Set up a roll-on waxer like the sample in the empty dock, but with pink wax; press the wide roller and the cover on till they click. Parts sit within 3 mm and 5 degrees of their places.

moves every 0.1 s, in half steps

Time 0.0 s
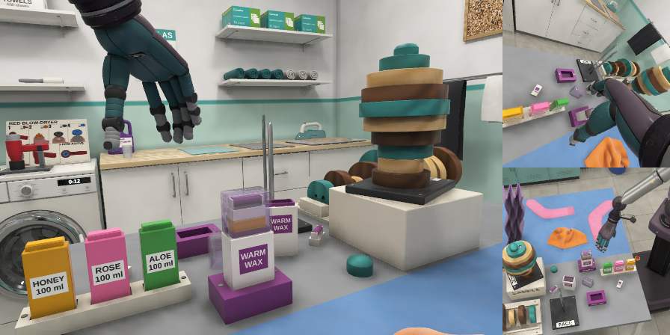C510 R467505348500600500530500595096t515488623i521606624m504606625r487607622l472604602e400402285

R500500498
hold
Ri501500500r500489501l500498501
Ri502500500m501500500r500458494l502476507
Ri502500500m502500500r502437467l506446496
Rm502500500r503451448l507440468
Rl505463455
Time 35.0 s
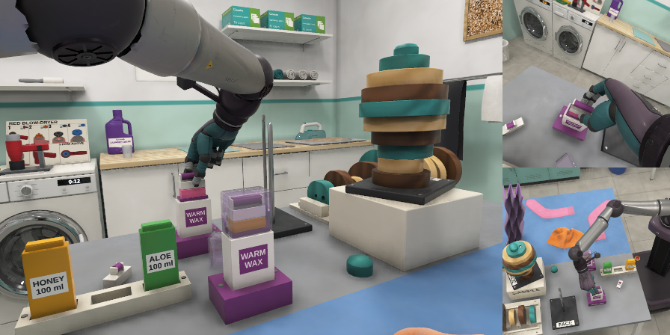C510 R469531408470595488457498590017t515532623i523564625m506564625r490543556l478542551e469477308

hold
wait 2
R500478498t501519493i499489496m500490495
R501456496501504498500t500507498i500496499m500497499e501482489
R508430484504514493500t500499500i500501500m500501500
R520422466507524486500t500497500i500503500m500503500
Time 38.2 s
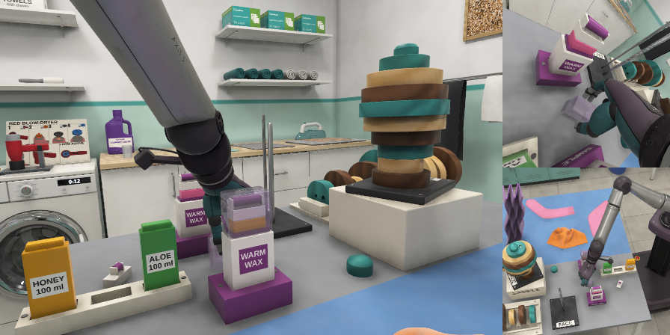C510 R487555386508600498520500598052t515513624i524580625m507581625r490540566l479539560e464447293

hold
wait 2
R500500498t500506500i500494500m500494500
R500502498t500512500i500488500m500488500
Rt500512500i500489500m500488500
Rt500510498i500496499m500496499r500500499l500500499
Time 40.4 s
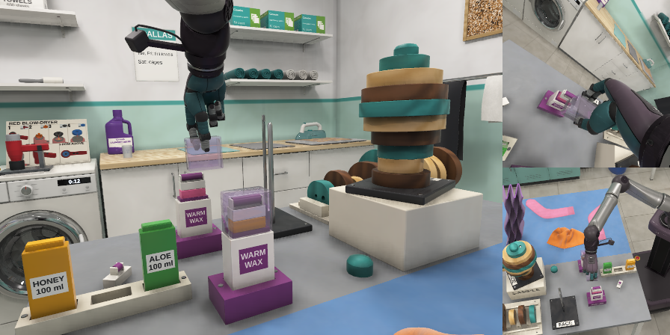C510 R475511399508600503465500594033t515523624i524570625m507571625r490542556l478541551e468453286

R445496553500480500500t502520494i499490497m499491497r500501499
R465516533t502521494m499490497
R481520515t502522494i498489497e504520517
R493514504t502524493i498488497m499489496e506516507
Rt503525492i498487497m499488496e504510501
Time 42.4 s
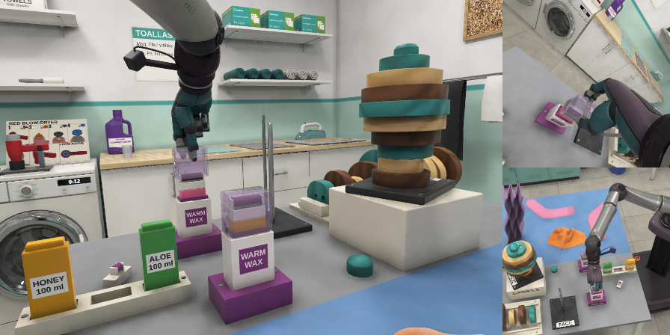C510 R468518407506600504457499590032t515523624i523571625m506571625r490543556l478541551e469459294

R498548490510500500500
R497540488512500499500
R497530488512500499500
R498522490510500498500t502519495
R497516495
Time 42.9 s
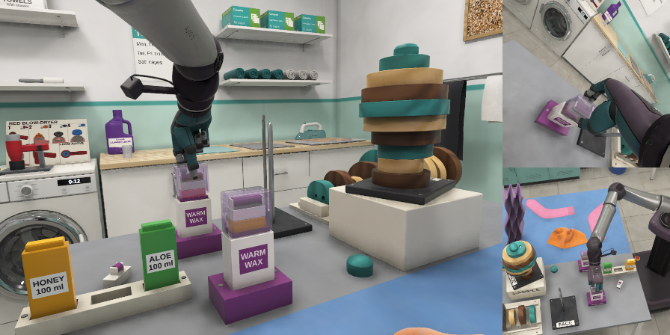C510 R468526406507599512457492590032t515523624i523571625m506571625r490543556l478541551e471463289

R498510499
R499504504
R502502508498500500500
R500502508492500502500
R500502508488500503500
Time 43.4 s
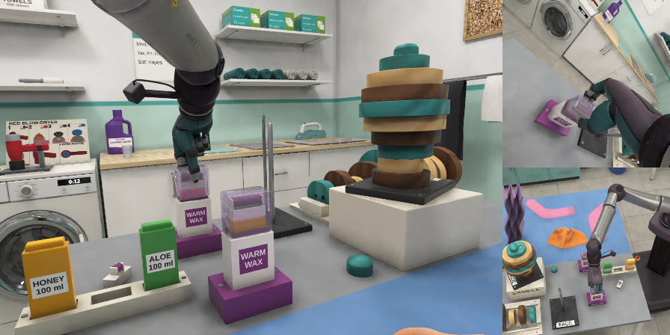C510 R468527407507599510457494590032t515523624i523571625m506571625r490543556l478541551e471464291

R499504506486500501500
R497504503488500501500
R498506500
R497506497
R500508498
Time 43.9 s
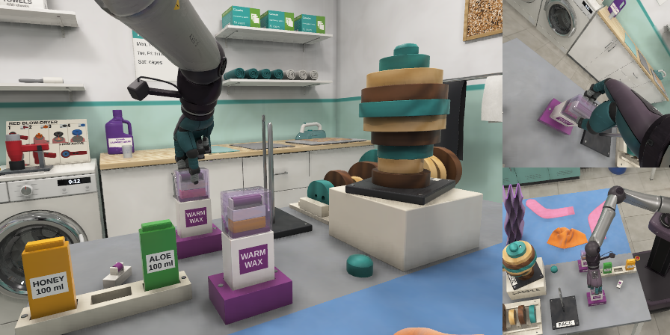C510 R468528407506600504457499590032t515523624i523571625m506571625r490543556l478541551e470464295

R500510498
hold
R500504498
R500496498t501521494i499489497m500491497
R500490498
R500486498
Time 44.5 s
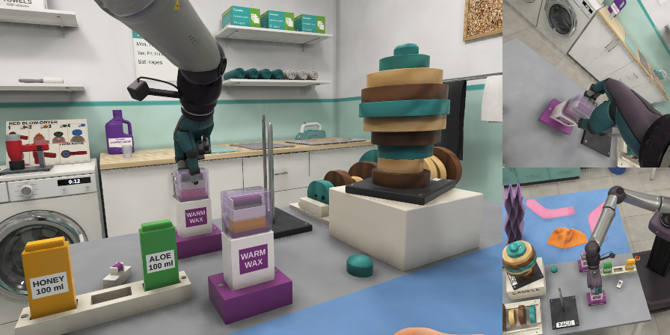C510 R468529407506600503457499590032t515523624i523570625m506570625r490543556l478541551e470464295

R500484498t501523494m499490497
Ri499488497
hold
R498494499t502522494i499489497
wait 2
Rt502521495m500491497
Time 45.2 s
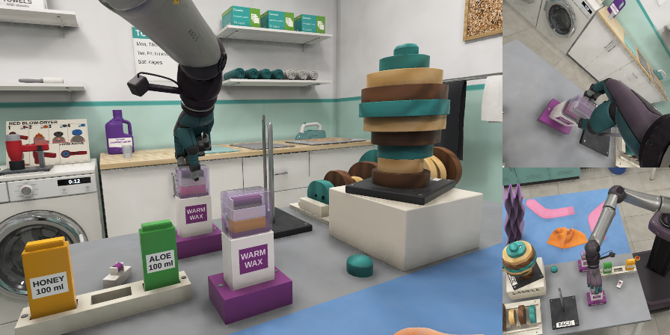C510 R468527407506600504457499590032t515523624i523570625m506571625r490543556l478541551e470463295

R498500499
R498506499e502510501
R498510499e503512503
R498508499t502520495i499490498e502510501
R498504499e500504502
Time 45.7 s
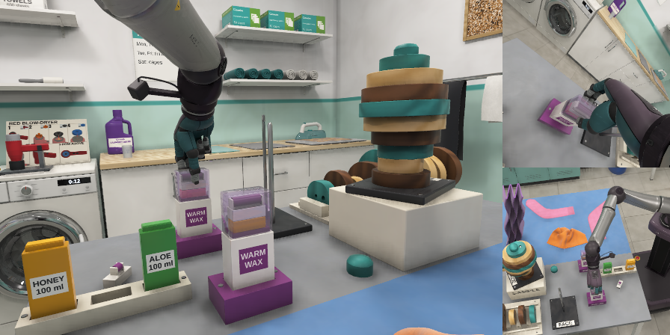C510 R468528407506600504457499590033t515523624i523570625m506571625r490543556l478541551e470464295

Re500504502
Rt501519495
hold
hold
R500480498t501510498i500495499m500496499
R497458497t500500501i500499500m500499500
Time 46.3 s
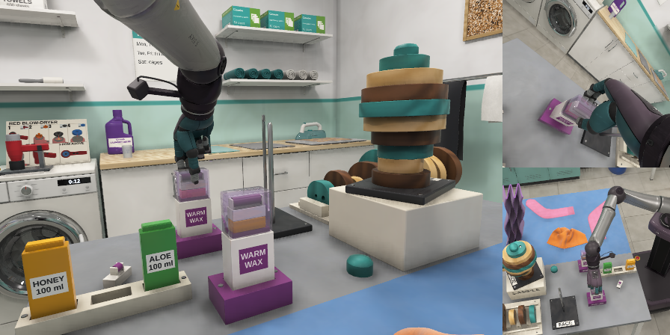C510 R468528407506600503457499590033t515522625i524571625m506571625r490543556l478541551e470464295

R492426485t500498500i500502500m500502500
R483406471t500497500i500504500m500504500
R474406455t500491499i500511500m500511500r500499502l500499501e489446455
R468420446t500485500i500515500m500514500r500497503l501497503e489450447
R471442449t500489500i500511500r500498506l501498505e492462452
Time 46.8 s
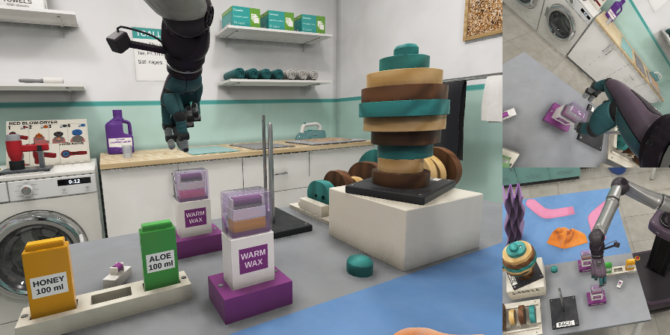C510 R464510400506600504457499590059t515510625i524584626m506584625r490541558l478539553e468454288

R478460462r500499504
R486478479l500500502
Rr500500502l500500502
hold
R497498497r500500502
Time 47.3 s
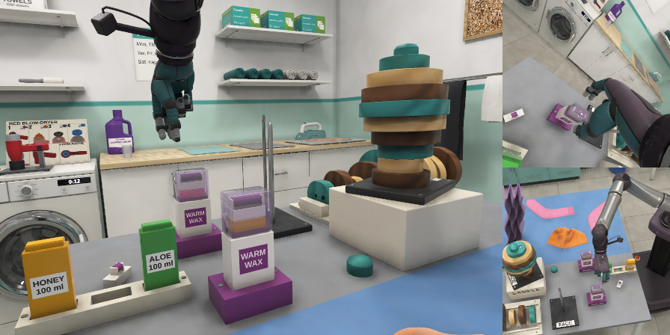C510 R462506397506600504457499590065t515507625i524586626m506587625r490540563l478539557e467450283

Rr500500502l501500502
Rr500500502
Rr500500502
Rl500500501
hold
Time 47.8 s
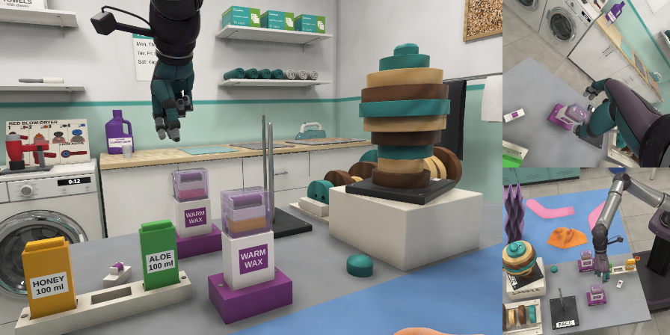C510 R462506396506600504457499590065t515507625i524586626m506587625r490540566l479539559e467450283

done
